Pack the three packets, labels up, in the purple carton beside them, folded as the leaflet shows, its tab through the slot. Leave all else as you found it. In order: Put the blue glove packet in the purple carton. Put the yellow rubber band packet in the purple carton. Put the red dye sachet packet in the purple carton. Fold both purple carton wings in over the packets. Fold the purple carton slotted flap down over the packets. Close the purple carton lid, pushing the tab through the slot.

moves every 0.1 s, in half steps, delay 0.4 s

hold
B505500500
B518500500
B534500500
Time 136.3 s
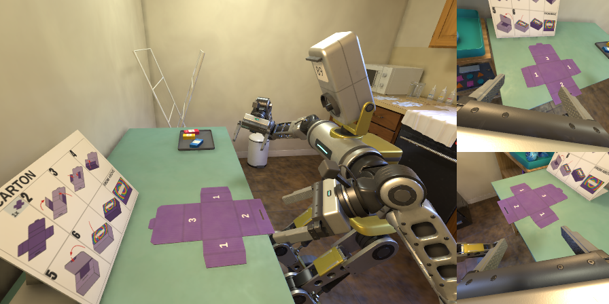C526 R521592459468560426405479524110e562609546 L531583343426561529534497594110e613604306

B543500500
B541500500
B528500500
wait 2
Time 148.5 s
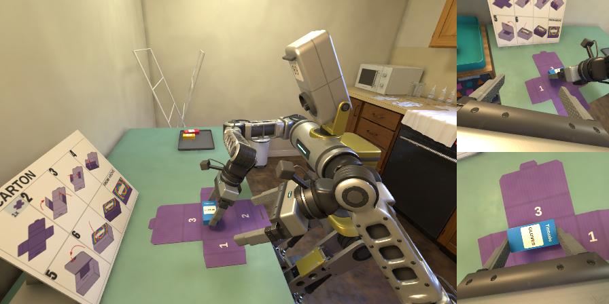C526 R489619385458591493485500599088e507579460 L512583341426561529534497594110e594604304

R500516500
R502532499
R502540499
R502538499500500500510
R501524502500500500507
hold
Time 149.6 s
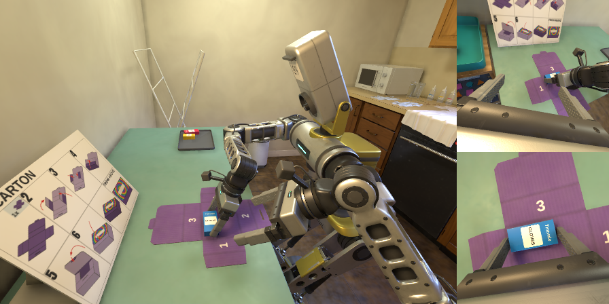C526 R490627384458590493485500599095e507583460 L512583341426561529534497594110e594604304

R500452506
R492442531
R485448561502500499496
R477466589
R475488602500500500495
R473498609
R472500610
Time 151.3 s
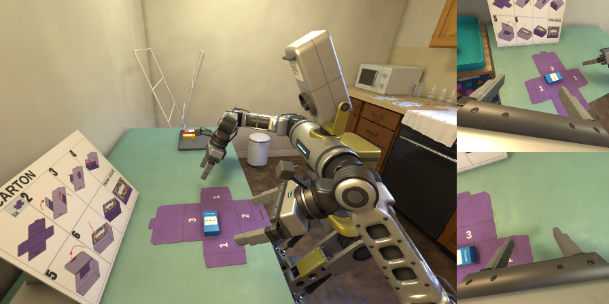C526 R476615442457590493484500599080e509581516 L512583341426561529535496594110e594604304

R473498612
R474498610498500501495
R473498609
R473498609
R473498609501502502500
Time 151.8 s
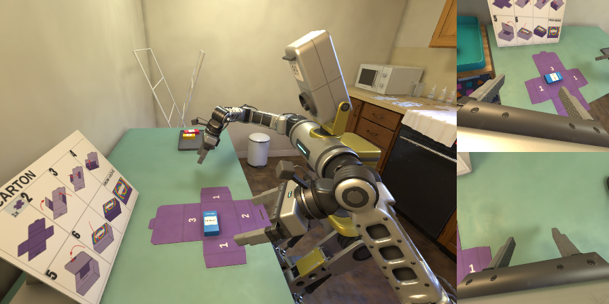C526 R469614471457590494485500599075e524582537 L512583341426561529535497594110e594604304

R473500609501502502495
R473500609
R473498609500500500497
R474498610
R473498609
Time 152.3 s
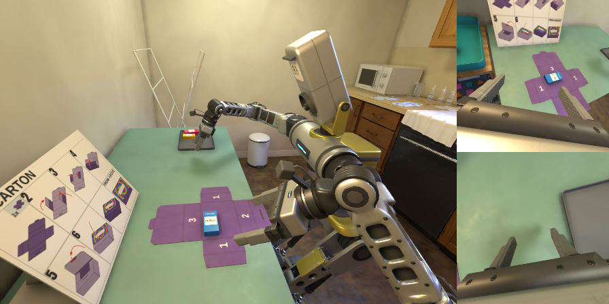C526 R462614500457590493485501599070e539582549 L512583341426561529534497594110e594604304

R473498609
R473498609501502502495
R473500609
R475500605e479492492
R479498585
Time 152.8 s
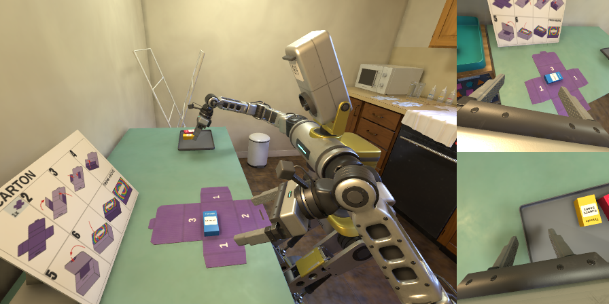C526 R455614530457590493486501599062e546582552 L512583342426561529534497594110e594604304

R483498560
R491498532
R496500514
hold
hold
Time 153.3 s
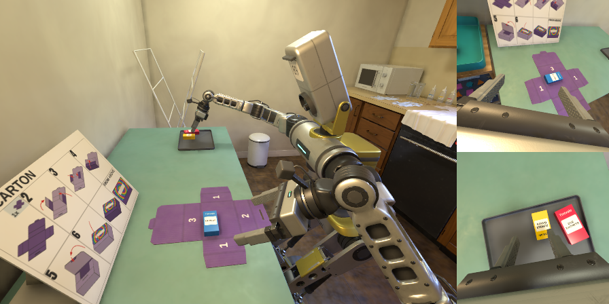C526 R448613557456590493486501599057e542581550 L512583342426561529534497594110e594604304

hold
R490514498
R480532499
R476546497500498500500
R479550500
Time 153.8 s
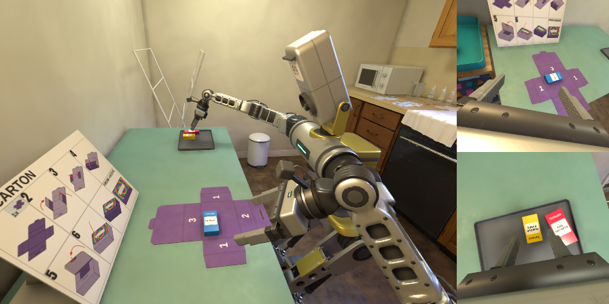C526 R447613561456590494486500599057e540581549 L512583342426561529534497594110e594604304

R487548501
R496538501
R500522500
hold
hold
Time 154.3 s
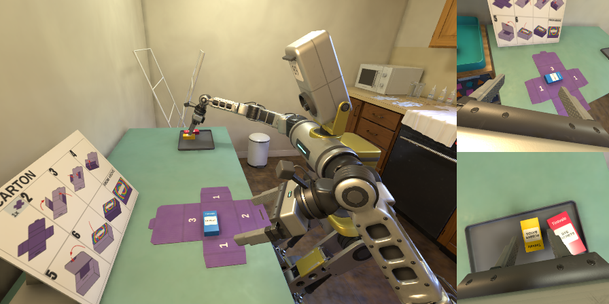C526 R443622561456590493485500599057e536583547 L512583341426561529534497594110e594604304

R502498499500500500479
hold
hold
R498500501500500500495
hold
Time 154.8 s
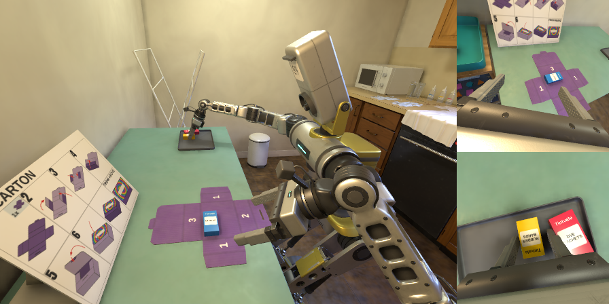C526 R442627561456590494486500599057e536585547 L512583341426561529534497594110e594604304

R500500500
hold
hold
hold
R500474500
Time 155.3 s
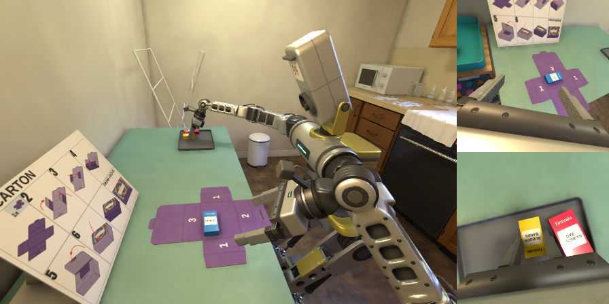C526 R442627561456590494486500599038e536585547 L512583342426561529534497594110e594604304

R502452493
R513448460
R523460426
R533478404
R535494395
R537504390
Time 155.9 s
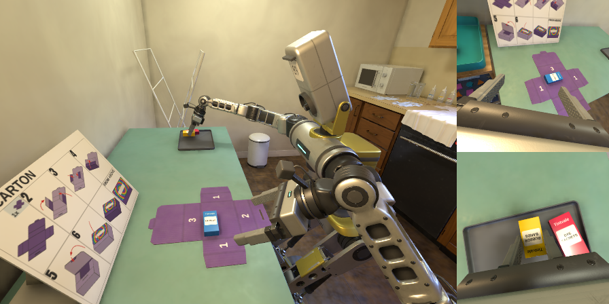C526 R442621560456590494486500599038e536583547 L512583341426561529534497594110e594604304

R538504389
R538502389
R537504390
R537504390e488496495
R537502390
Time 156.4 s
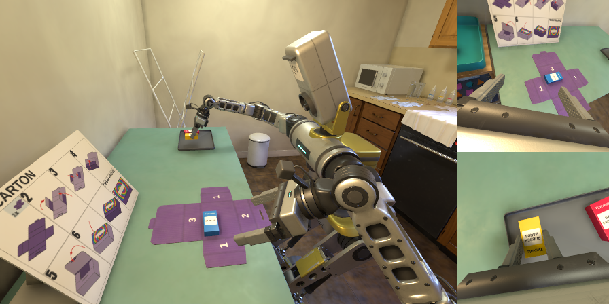C526 R451617533456589494486499599038e544583552 L512583342426561529534497594110e594604304

R536500389
R536502389
R537502390
R537502390500498500500
R535502392
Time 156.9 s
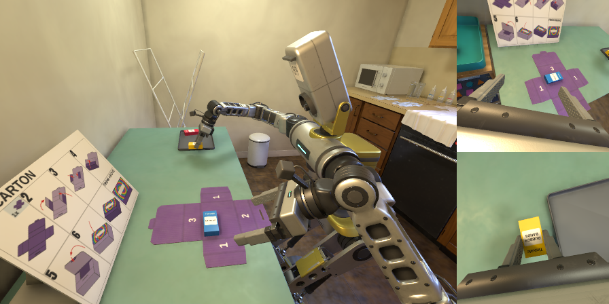C526 R461617504456589494486500599038e543583551 L512583342426561529534497594110e594604304

R535502392e440498449
R537502390
R537502390
R535502392
R537502390
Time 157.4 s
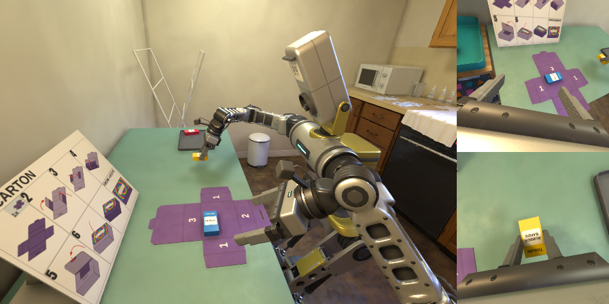C526 R471618475456589494485500599038e530584542 L512583342426561529534497594110e594604304

R537502390
R537502390
R535502392e461490398
R535500392
R537500390497498500500e479478394
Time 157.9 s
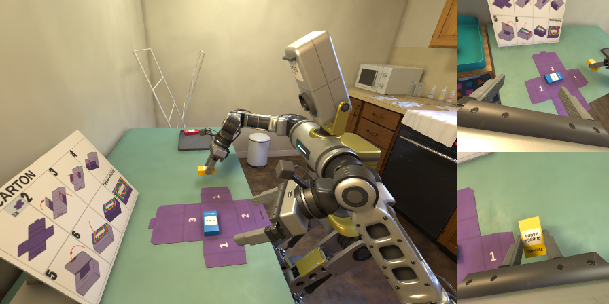C526 R480618446456590494485500599038e513584522 L512583342426561529534497594110e594604304

R536502396e488472399
R530500415e496476413 Le500500500
R521500439
R511502467
R504500486
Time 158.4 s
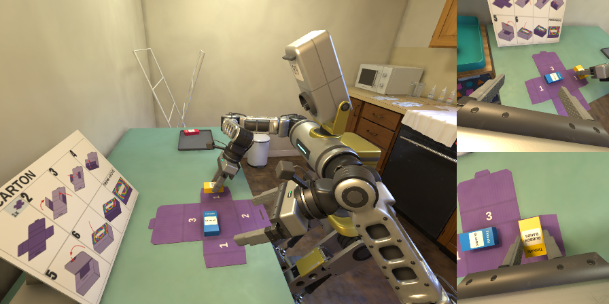C526 R490619417456590493485500599038e503581494 L512583342426561529534497594110e594604304

hold
hold
hold
R500516500
R500532500
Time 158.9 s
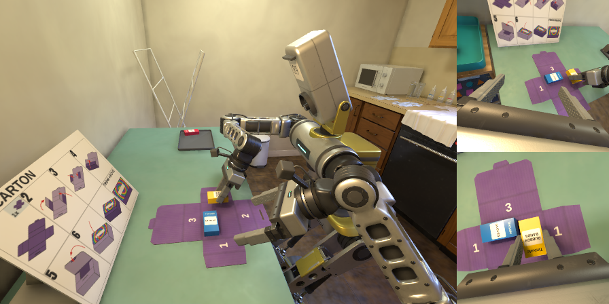C526 R494619406456590492484501599038e503578480 L512583342426561529534497594110e594604304

R500540500
R500536500501500502510
R500524500501500502506
R500508500500500500500
hold
R500500500
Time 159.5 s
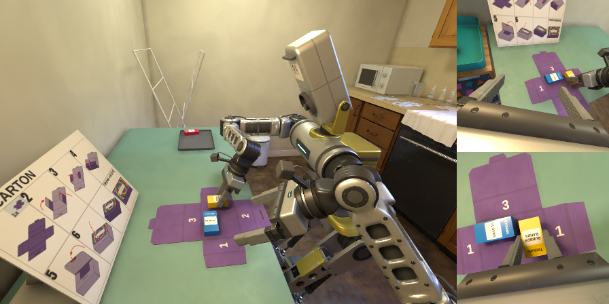C526 R494624406456590492484501599038e503581480 L512583341426561529534497594110e594604304

hold
hold
R500476500
R498450504500502500503
R491440532500508500500
R479448564501514502505e501450555
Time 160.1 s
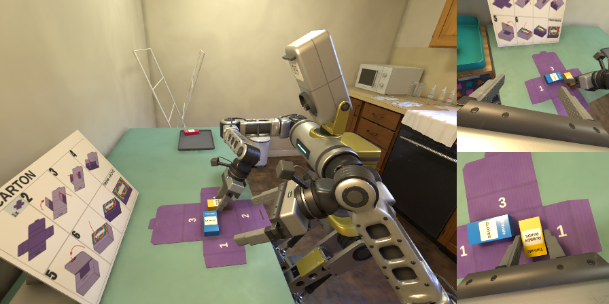C526 R494627406456589493484500599044e503583480 L512583341426561529534497594110e594604304

R471468592501520502500e505454578
R468488606501524502504
R466498613501526502500
R466500613501526502504
R466498613501526502500
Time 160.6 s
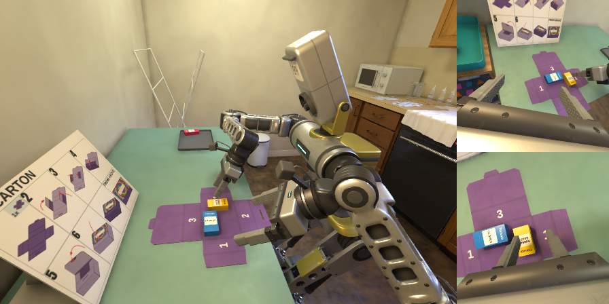C526 R491616415455589496491500600052e503576485 L512583342426561529535497594110e594604304

R466498613501526502504
R466498613504526502500
R467500611504526502504
R467500611501526502500
R469498613501526502505e547498568
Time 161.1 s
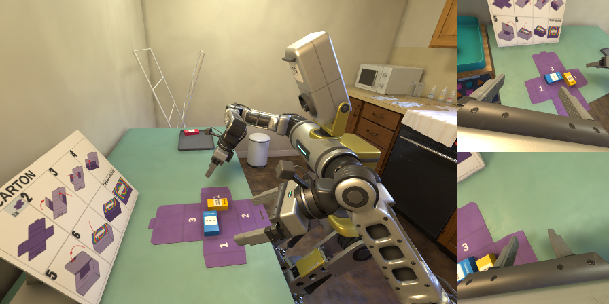C526 R482615444454588507515499599064e507574510 L512583341426561529535497594110e594604304

R467498611503526503500
R467498611503526503504
R467500614501526502500
R466496613501526502504
R467498611503526503500
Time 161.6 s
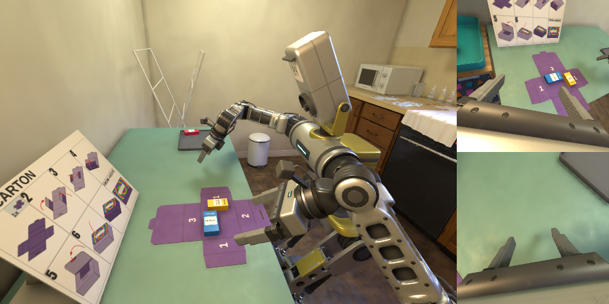C526 R473614474456588520538498593073e518575530 L512583342426561529534497594110e594604304

R469498610503526503504
R470498611501526502500
R467498611501524502504e528494520
R467498611501524504500e520494514
R470498611503526503504
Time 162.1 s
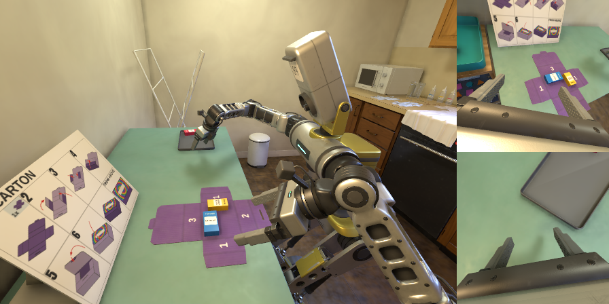C526 R464614504460586531559498581085e530577542 L512583341426561529534497594110e594604304

R470498611503526503500
R467498611503526503505
R469498610503526503500
R469498610503526503504
R467496608501524504500
